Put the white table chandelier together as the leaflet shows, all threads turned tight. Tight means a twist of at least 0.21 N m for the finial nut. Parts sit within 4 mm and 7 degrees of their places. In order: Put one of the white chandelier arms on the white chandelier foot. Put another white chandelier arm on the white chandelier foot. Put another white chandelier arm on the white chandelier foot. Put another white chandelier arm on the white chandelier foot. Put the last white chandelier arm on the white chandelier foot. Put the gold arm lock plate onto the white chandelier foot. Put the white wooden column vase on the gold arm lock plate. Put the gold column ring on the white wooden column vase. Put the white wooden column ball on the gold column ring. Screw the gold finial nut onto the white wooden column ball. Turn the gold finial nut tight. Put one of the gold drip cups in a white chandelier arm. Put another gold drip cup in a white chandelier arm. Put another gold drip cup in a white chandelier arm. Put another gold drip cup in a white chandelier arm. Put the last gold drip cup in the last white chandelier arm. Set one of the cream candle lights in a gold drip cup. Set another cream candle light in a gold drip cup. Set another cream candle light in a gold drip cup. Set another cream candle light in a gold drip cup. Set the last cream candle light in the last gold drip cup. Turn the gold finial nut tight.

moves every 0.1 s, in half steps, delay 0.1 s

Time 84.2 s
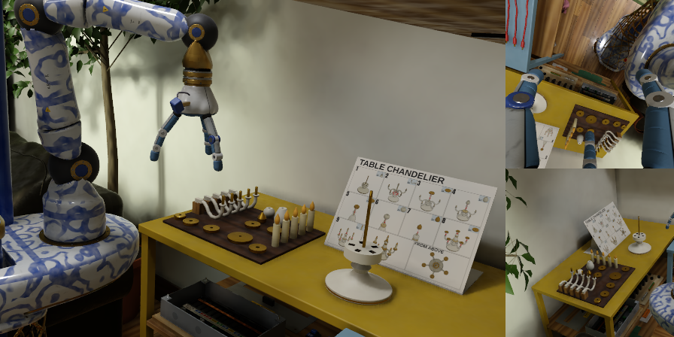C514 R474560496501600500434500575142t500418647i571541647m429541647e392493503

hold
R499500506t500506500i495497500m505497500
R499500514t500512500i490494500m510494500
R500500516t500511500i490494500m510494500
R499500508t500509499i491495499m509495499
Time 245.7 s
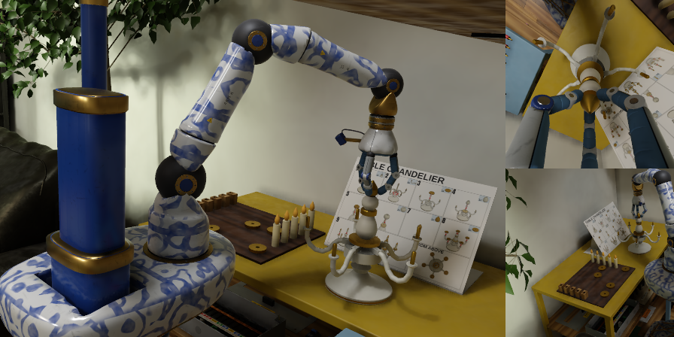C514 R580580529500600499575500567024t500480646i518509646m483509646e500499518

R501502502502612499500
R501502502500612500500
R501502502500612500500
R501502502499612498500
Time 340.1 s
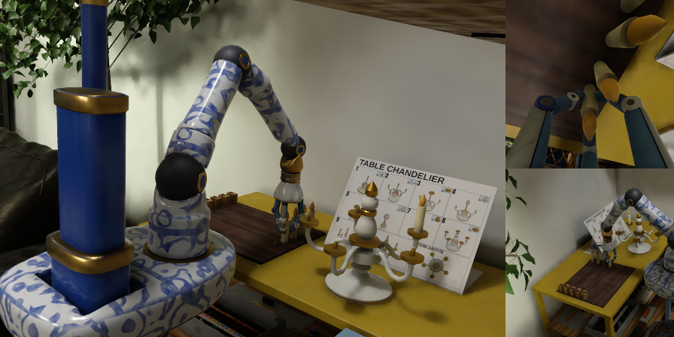C514 R536634593500600501565500424017t500484646i515508646m487508646e488513559

R500462500m516491491
R500436497500506500500
R500414500500514500500
R500400500500518500500
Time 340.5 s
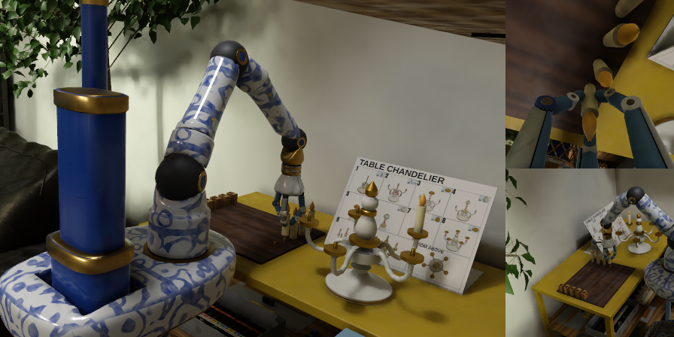C514 R536621593500600501562501421017t500484646i515508646m487508646e484508554

R502396499498520501500
R509394495497522500500
R522398492497524500500
R541408487498526501500
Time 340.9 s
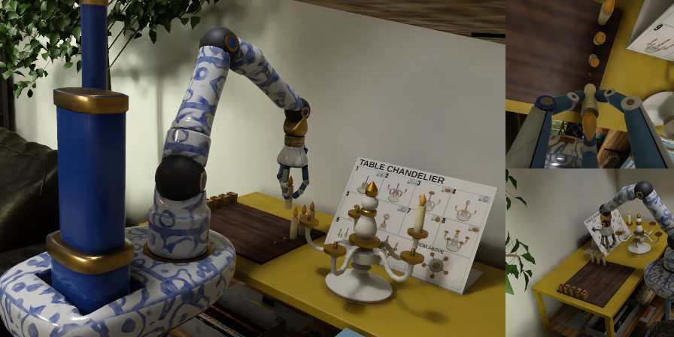C514 R538598592501600501548500412017t500484646i515508646m487508646e479502545

R560420482500528500500
R578440475500526500500
R590458471500526500500
R598478469498524501500
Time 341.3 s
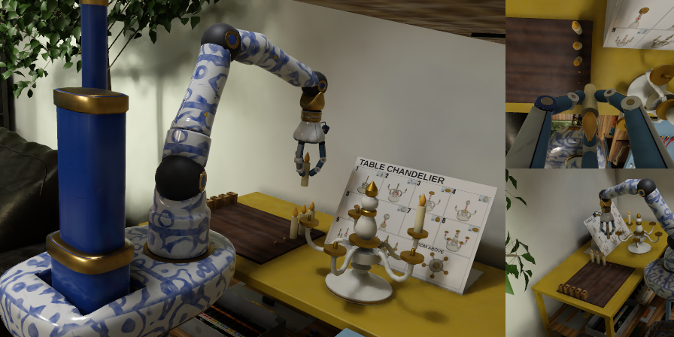C514 R551585588501600501532500405017t500484646i515508646m487508646e485503546

R600490464500522500500
R598496459500522500500
R596494453500522500500
R591496444500524497500
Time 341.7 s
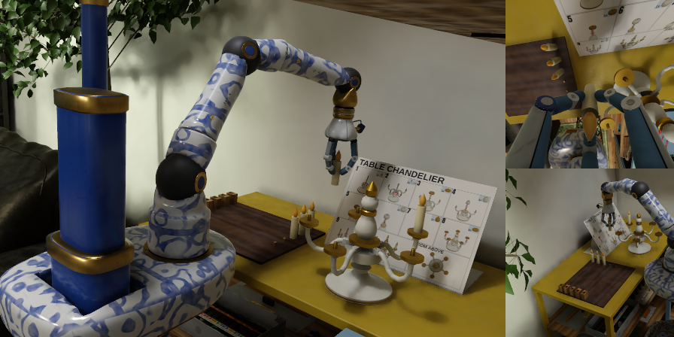C514 R572582580500600500515500401017t500484646i515508646m487508646e500511549

R585496436500524497500
R574494426502526499500
R564496417500526500500
R550496410500526500500
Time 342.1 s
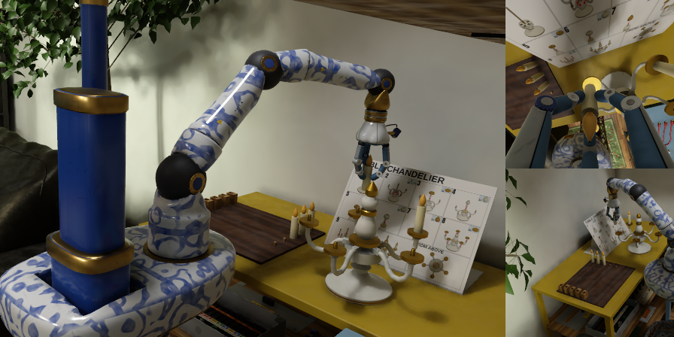C514 R592581563500600500494500400017t500484646i515508646m487508646e512517546

R539496403499526498500
R526494399499526498500
R514494398500524500500
R505494395500522500500e503488472
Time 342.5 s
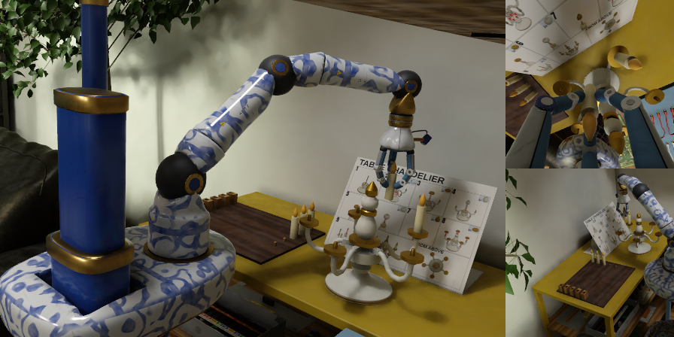C514 R598580542500600500475500403017t500484646i515508646m487508646e517516538

R495496393499522498500
R489496395499520498500
R485496396500520500500
R483498395500520500500
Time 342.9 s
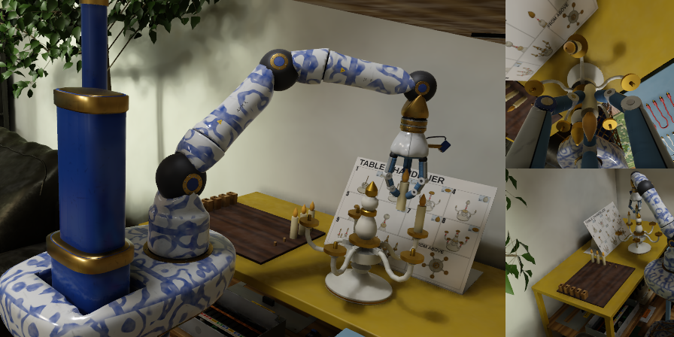C514 R597580521501600501462501408017t500484646i515508646m487508646e516512532

R484504399498520501500
R484524415498518501500
R489544436500518500500
R494546464500514500500
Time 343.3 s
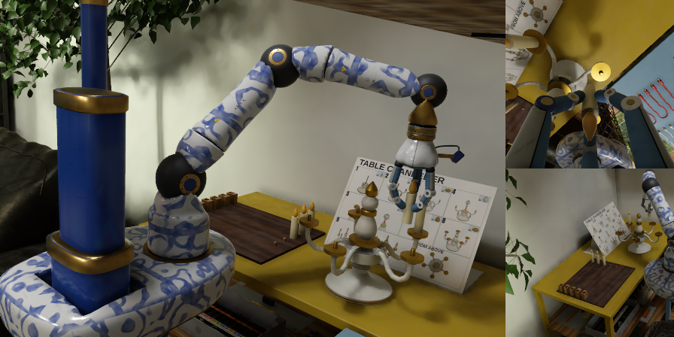C514 R594583501500600501449501414017t500484646i515508646m487508646e518511526

R499540486497508500500
R500524497m515491492
hold
R500500500500500500500
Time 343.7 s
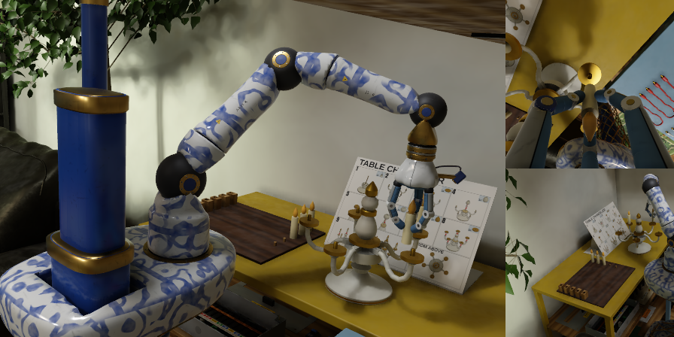C514 R594590498500600500444500417017t500484646i515508646m487508646e519513527

R500498500
hold
R507500499
R516504500
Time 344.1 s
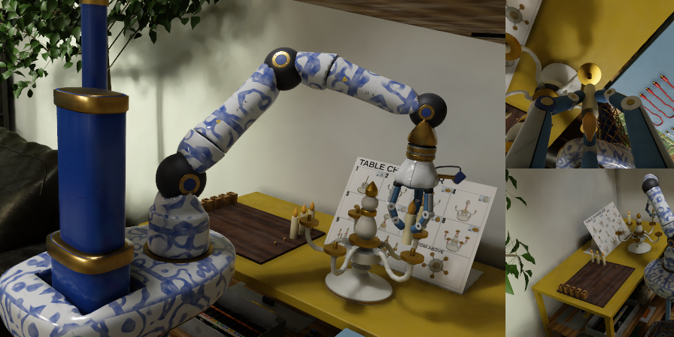C514 R595590498500600500444500417017t500484646i515508646m487508646e519513527

R520508499502500499500
R520510499
R513512500
R506514501
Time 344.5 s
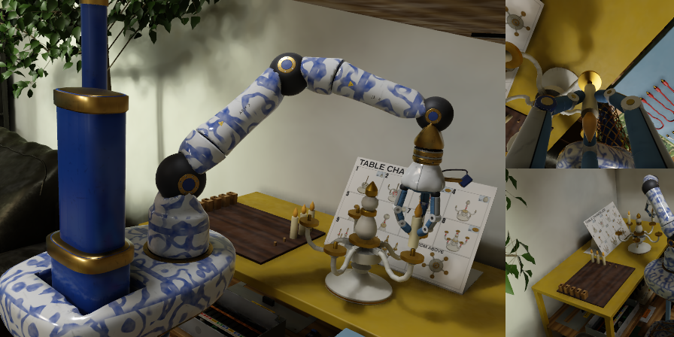C514 R598593498501600501444501417017t500484646i515508646m487508646e523516526

R500510500499500498500
R500508500
R498504501
hold
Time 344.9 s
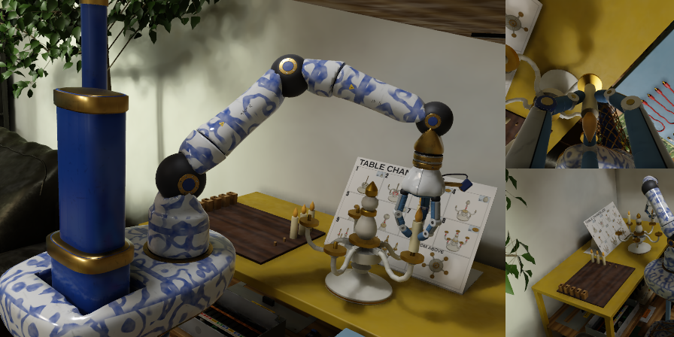C514 R598595498501600500444501417017t500484646i515508646m487508646e523516526

hold
hold
hold
hold
R500508500
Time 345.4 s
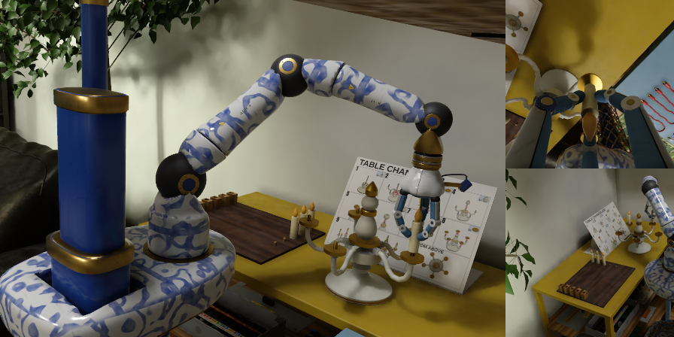C514 R598595498501600500444501417017t500484646i515508646m487508646e523516526

R500518500t500509496i488493494m511493494
Rt500503499i496498498m504498498
R500504500t500499500i501500500m499500500
Rt500499500i501501500m499501500
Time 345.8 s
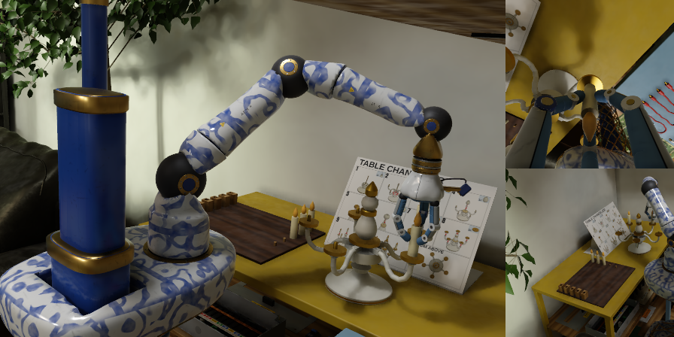C514 R598597498501600500444501417019t500483646i516509647m486508647e523517527

Rt500498500i501501500m499501500
Rt500498500i502501500m498501500
Rt500495500i505503500m494503500
Rt500495500m494503500
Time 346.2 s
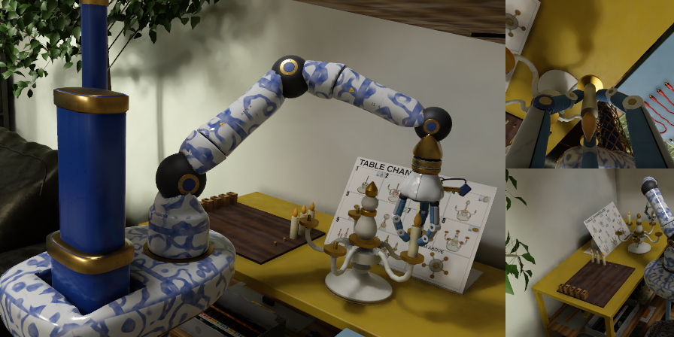C514 R598597498501600500444501417025t500479646i518510647m483510647e523517527

hold
Rt500498500
R500496500
R500482500
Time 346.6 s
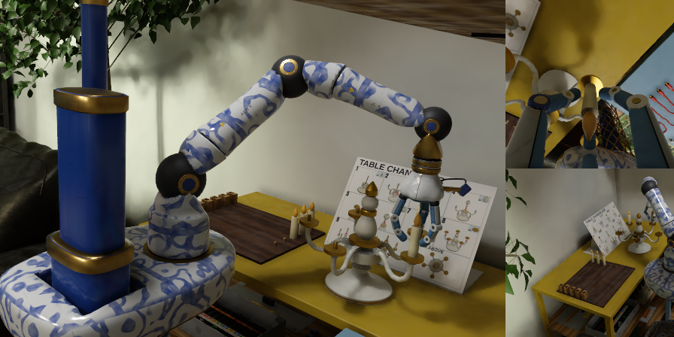C514 R598597498501600500444501417033t500476646i522512647m479512647e523517527

R500462500
R500436500
R500416500t500498500i502501500m498501500
R500422503
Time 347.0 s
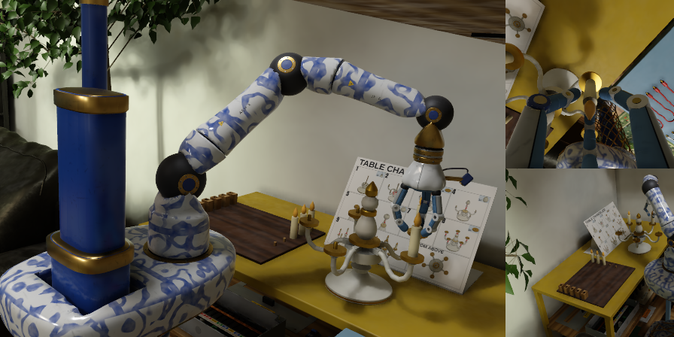C514 R598587498502600500444501417034t500475646i522512647m479512647e521514525

R502440512501498502500
R505472537501490502500
R509500565500484500500
R513514588500478500500
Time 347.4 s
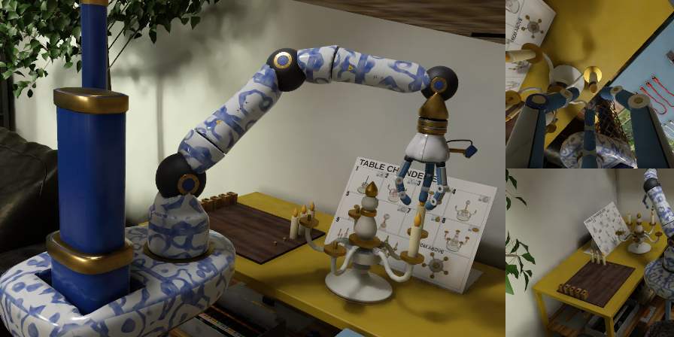C514 R599577506501600500450501414038t500473646i523513647m477513647e520513526

R513520598500476500500
R510522603500474500500
R502522607500472500500
R495522605500472500500
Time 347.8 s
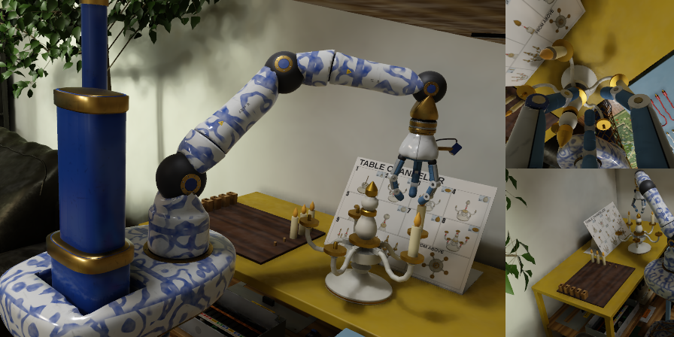C514 R601581528501600500468500405038t500473646i523513647m477513647e519516534

R491522603500470500500e489512543
R483522602502470499500
R476524600503470500500
R466524598501470502500
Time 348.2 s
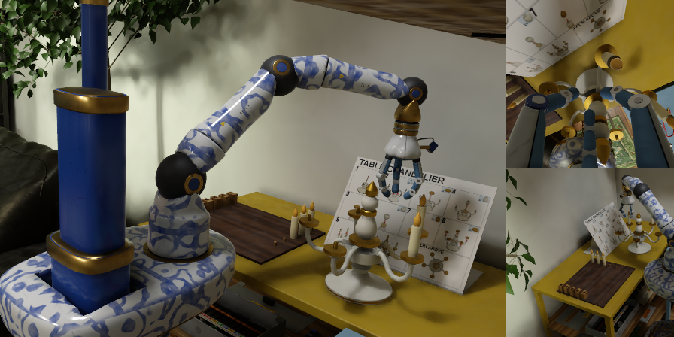C514 R598586548501600500487500401038t500473646i523513647m477513647e515517543

R462526596500468500500
R452524593500468500500
R446524588500470500500
R438524582500470500500
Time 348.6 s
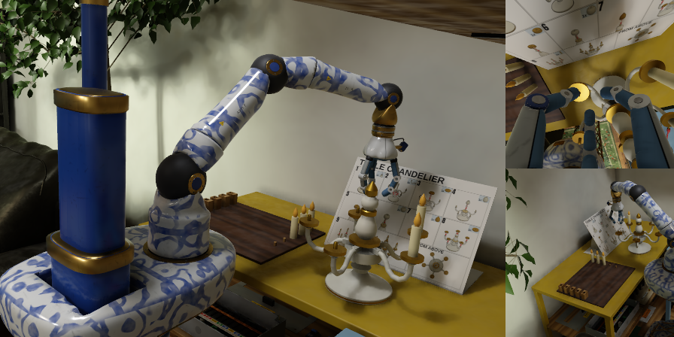C514 R588591568500600500510500401038t500473646i523513647m477513647e508517550

R433524579501468502500
R426524574501470502500
R424522568500470500500
R417522563500470500500
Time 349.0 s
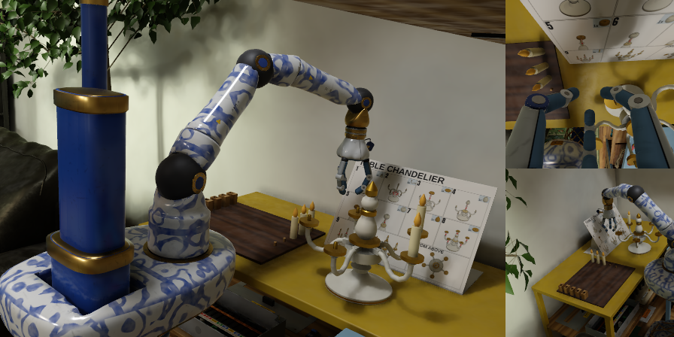C514 R573597585500600500533500406038t500473646i523513647m477513647e499513554

R413522558500472500500
R411522552501474502500
R413526548501474502500
R425542538500474500500
